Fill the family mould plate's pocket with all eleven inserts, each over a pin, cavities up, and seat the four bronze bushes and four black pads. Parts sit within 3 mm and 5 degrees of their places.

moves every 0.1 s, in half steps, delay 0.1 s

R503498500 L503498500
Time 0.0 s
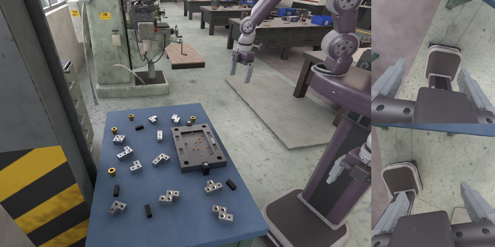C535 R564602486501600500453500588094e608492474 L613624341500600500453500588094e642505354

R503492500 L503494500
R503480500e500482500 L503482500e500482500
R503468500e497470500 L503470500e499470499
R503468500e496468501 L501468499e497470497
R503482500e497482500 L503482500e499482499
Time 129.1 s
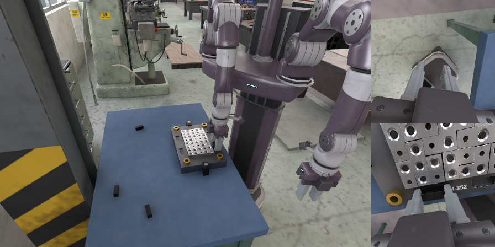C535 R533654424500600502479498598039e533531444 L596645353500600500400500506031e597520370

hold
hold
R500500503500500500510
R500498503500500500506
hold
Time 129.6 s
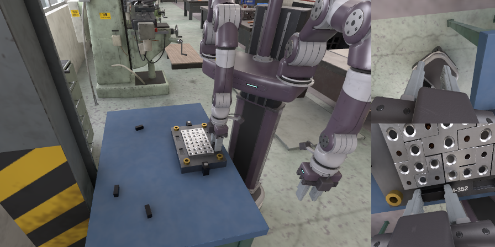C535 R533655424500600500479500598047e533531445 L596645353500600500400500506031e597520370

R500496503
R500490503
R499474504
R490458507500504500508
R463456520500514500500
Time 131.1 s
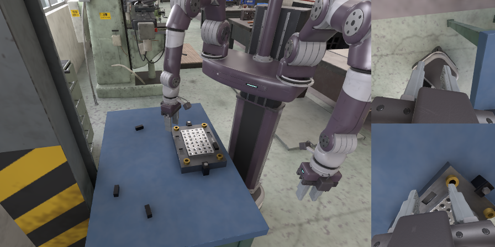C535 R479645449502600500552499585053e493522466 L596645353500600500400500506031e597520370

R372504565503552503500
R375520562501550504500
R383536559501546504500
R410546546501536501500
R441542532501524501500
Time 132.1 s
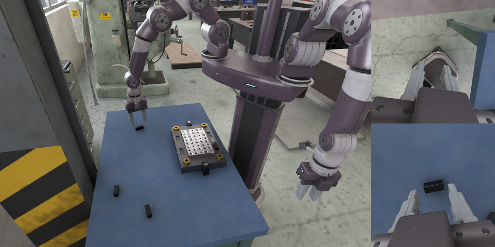C535 R442655466500600500587500549053e473536477 L596645353500600500400500506031e597520370

hold
R501500501
R501500501
hold
hold
R501504501500496500500 L489496489500502500521
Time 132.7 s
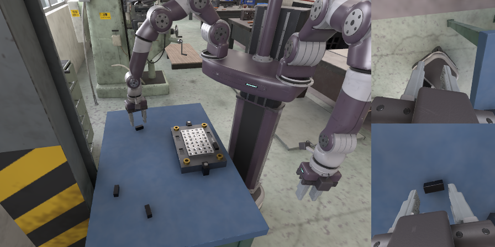C535 R442655466500600500587500549053e473536477 L595645353500600500400500506031e597520370

R503510500500492500500 L470496473500504500500
R503518500 L440496447500510500500
R500522500 L417498425500514500500
R501524501 L403498411500516500500
R501520501 L397498408499516501500
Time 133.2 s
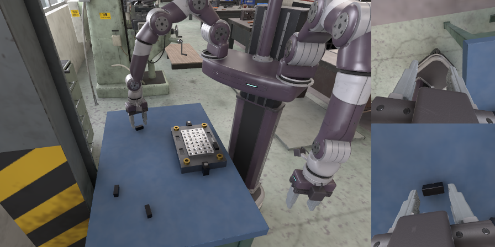C535 R442659466500600500586500552053e472541477 L582645341500600500401500514052e586524367

R501512501 L398498409499516501500
R501502501500500500460 L406496413499516501500
R501498501500500500460 L426496433499514501500
R501496501500500500460 L450498457
R501496501499500501490 L477498480499504501500
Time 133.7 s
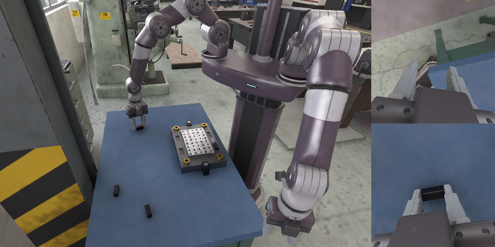C535 R442662466500600501586500552039e472542477 L558645320501600501404501527052e575536363

R501496501499500501490 L494498494
R503498503500500500490
R504494501500498500500
R510478493500490500500
R524456478500480500500e530468493 Le499502499
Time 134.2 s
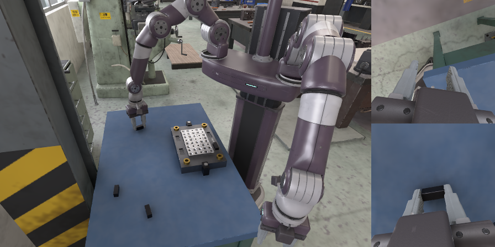C535 R442661466499600500585500553039e473540476 L556645318500600500404500528052e574537363

R549428456500458500500
R574412433501436499500
R592430417500420497500
R599460410500414497500
R601484408500412497500
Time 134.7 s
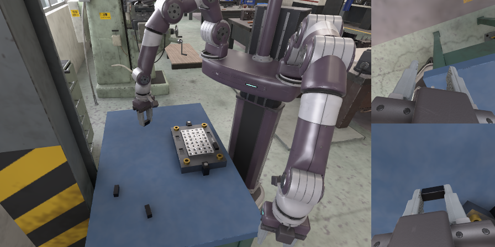C535 R459644451499600501548500588039e488525467 L556645318500600500404500528052e574537363

R599494407500412497500
R601500408500412497500
R601498408497412497500
R601498408497412497500
R601498408499410499500
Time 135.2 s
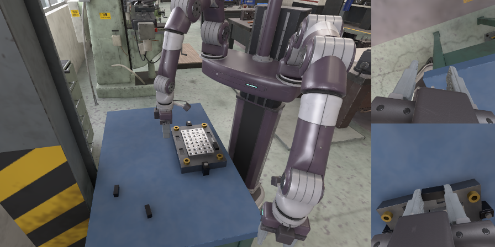C535 R484643426499600501471499596039e504524452 L556645318500600500404500528052e574537363

R601498408499410499500
R601498408500412497500
R598498411499414496500
R592498417497420497500
R570498437499438499500
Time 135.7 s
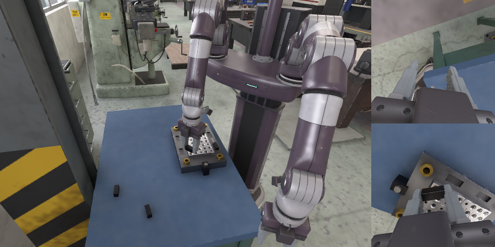C535 R510643403500600501412499547039e520528439 L556645318500600500404500528052e574537363

R546498458499460499500
R522498480499480499500
R507498496499492499500
hold
hold
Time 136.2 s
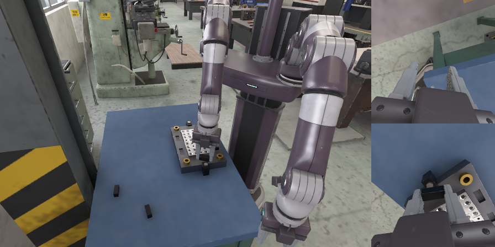C535 R518644395500600501403500523039e524530436 L556645318500600500404500528052e574537363

hold
hold
hold
R501496504 L500496503
hold
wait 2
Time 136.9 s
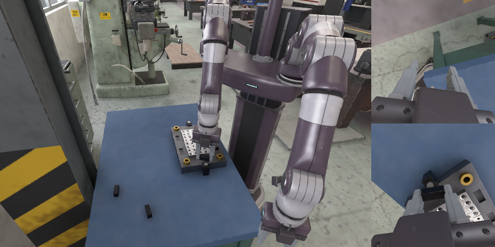C535 R518643395500600500403500523039e524530437 L556645318500600500404500528052e574537363

B500501498
B500503492
B500506484
B500510474
B501513465
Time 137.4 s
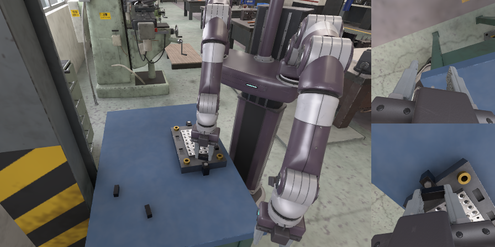C535 R516643396500600500404500527039e524530437 L551645317500600500405500532052e571537361

B501516457
B501519449
B501522442
B502525435
B502527430
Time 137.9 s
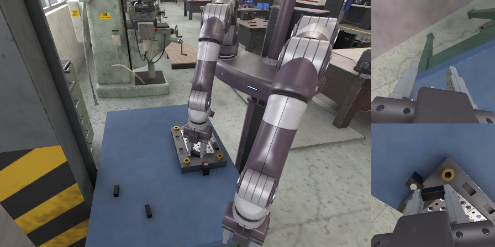C535 R509643401500600500411500545039e524530440 L528645317500600500413500549052e556537356

B502529425
B502530421
B502531418
B503531416
B503532415
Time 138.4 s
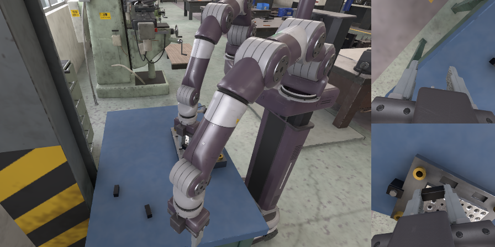C535 R500643411500600500427500569039e526530444 L494645325500600500431500572052e532537355

B503532415
B502531416
B502530419
B502529423
B503528426
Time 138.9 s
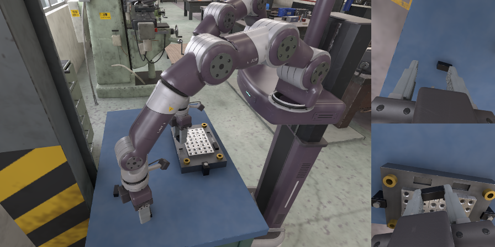C535 R494643424500600500451500587039e528530448 L463645344500600500456500590052e508537361

B502526431
L501498501 B501524437
B501522444
B501519451
B501515459
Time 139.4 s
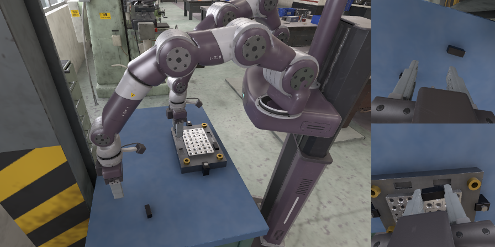C535 R492643434500600500472500596039e531530450 L444645363500600500477500597052e492537370

B501512467
B500509476
B500506486
L504496501501500501500 B500502494
hold
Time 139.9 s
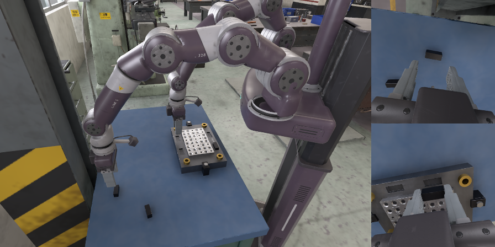C535 R492643438501600500479500598039e532530451 L438645371500600500484500599052e486536374

hold
L501498501
hold
hold
hold
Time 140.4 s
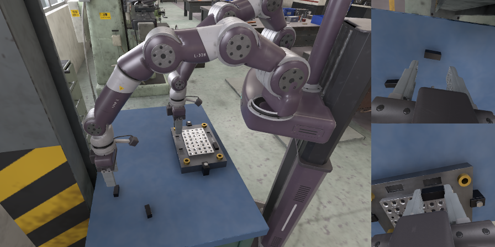C535 R492643438501600500479500598039e532530451 L438645371500600500484500599052e487537373

hold
R503500500
R500512494500498497500
R500524489503496491500
R501530484505494486500
R501530484505494483500
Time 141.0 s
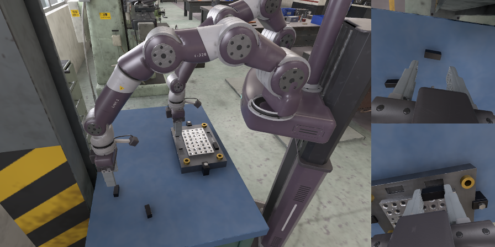C535 R492647436505600502477499597039e529536448 L438645371500600500484500599052e487537373

R503518491503496489500
hold
hold
hold
hold
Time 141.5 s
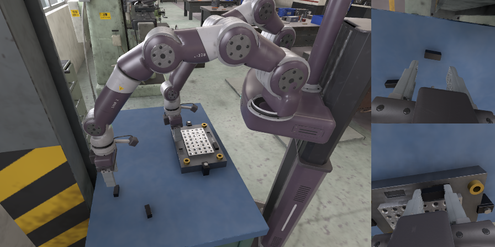C535 R492650435512599504475499597039e527540447 L438645371500600500484500599052e487536374

R501498507500502503500
R503498514499504504500
R504496518499506501500
R506496517501506499500
R506498511503504497500
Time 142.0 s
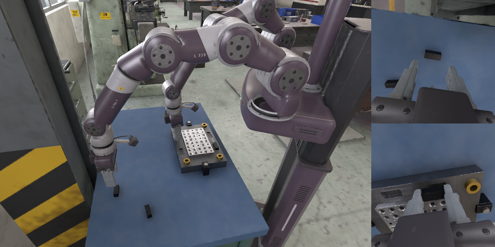C535 R492650437511599503478499598039e528539449 L438645371500600500484500599052e487536373

hold
hold
hold
hold
R503502503
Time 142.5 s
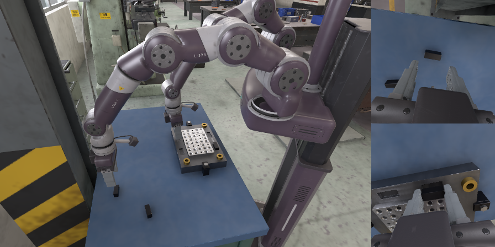C535 R492650438512599504479498598039e527539449 L438645371500600500484500599052e487536373

R503506503
R501508501
R501506501
R503504500
R503502497
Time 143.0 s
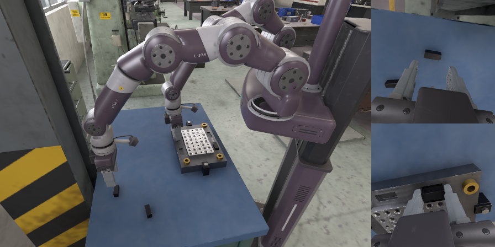C535 R492653438512599504479499598039e527541449 L438645371500600500484500599052e487536373

R503500494
R500498497
R497498500
R496498501
R499500501499500501500
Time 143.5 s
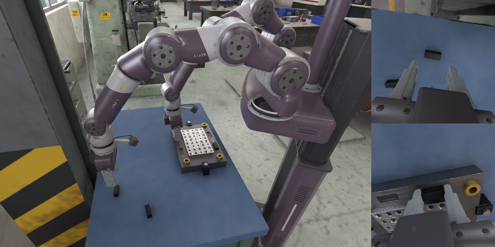C535 R492653437512599504479499598039e527541448 L438645371500600500484500599052e487536373

R500502503497500509500
R501504501496500513500
R503504503495500514500
R504504501495500514500
R504502501497500511500
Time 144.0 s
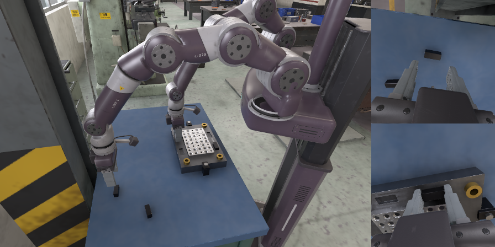C535 R492654438502600500479500598039e529539450 L438645371500600500484500599052e487537373

hold
R504498501500500500500
hold
R501500501500500500510
R501498501500500500506 L503512500
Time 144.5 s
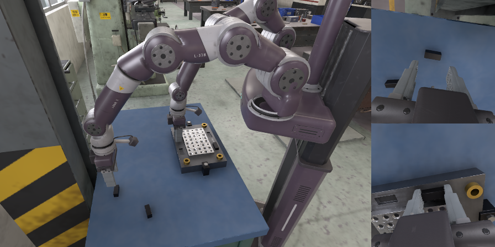C535 R492655438500600500479500598049e529539449 L438645371500600500484500599052e487536373

L503530500
R504494501 L504542501
R503494500 L503544503
R503478503 L504532501
R503456508
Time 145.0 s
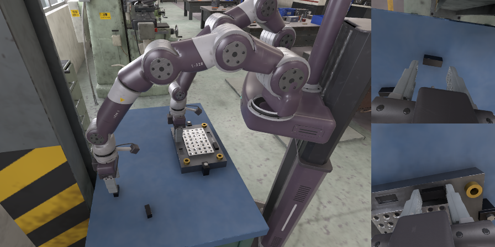C535 R492653438500600500479500598045e530537450 L438655371500600500484500599052e485545373

R510426535
R519402569 L503496503
R527404604
R534426628
R538458641
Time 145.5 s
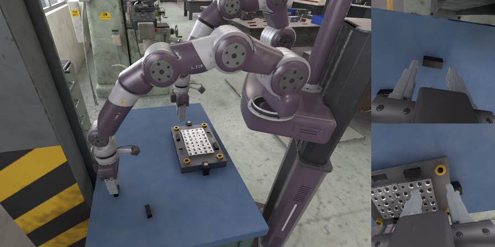C535 R497632457499600499479501598045e537517463 L439655371500600500484500599052e485545373

R537482642
R538496641
R540498642
R540498642504500499500
R537500640
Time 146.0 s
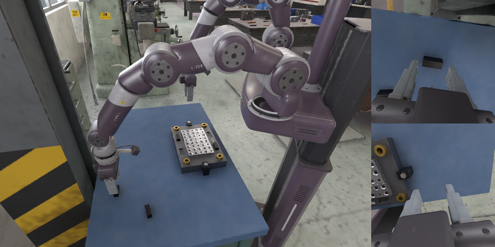C535 R506630494500600499479501598045e543513484 L438655371500600500484500599052e485545373

R531500614
R522498580
R515500542 L501498499
R506500517
R501498504e504506499 Le500500500
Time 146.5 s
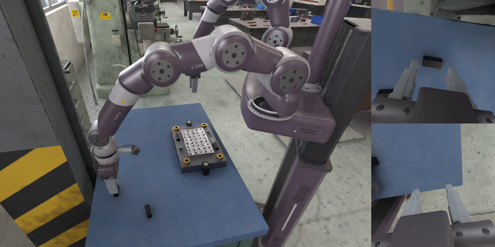C535 R511630512500600499479501598045e545514494 L439655371500600500484500599052e485545373

hold
hold
hold
R503500500
hold
R503500500
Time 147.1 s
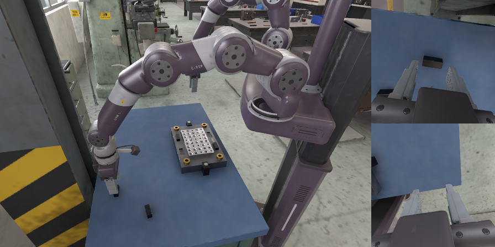C535 R511630512501600500479500598045e546515493 L438655371500600500484500599052e485545373

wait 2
L503506500
L501514499
L501520499
L501522499
L503522500
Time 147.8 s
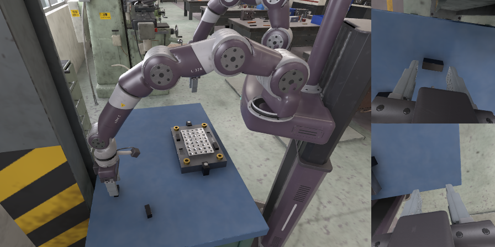C535 R511630512501600500479500598045e546515493 L439658371500600500484500599052e485549373

L501518501
L501512501
L501504501500500500460
L503498500500500500460
L503494500500500500461
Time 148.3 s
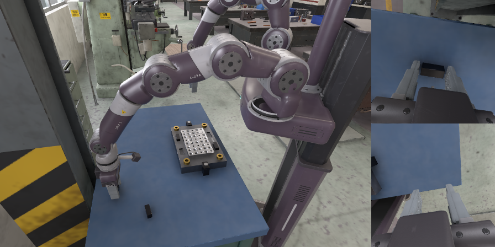C535 R511630512501600500479500598045e546515493 L438662371500600500484500599039e485552373

hold
hold
hold
L503494503
L511478508
L526456517
